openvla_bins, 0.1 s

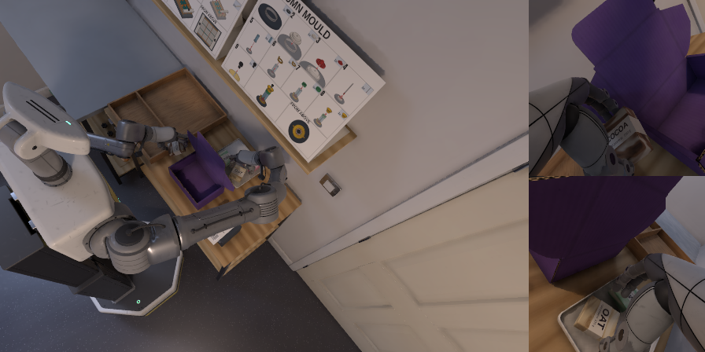R -104 -32 1449, -19 40 90, -89 -46 2, 69, tips 12 8 134, 26 94 136, 6 94 135, -11 43 72. L -387 -129 1382, 9 29 95, -95 31 0, 65, tips 12 -10 134, 26 -91 135, 7 -91 135, -11 -47 60. Base. Camera 1400, 19 -40 -90

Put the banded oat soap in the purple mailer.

127 127 129 128 128 128 172 128 128 128 128 128 128 128 128 128 128 128 128 135 137 127 130 115 122 124 128 128 128 128 128 128 128 128 128 128 128 128 128 128 128
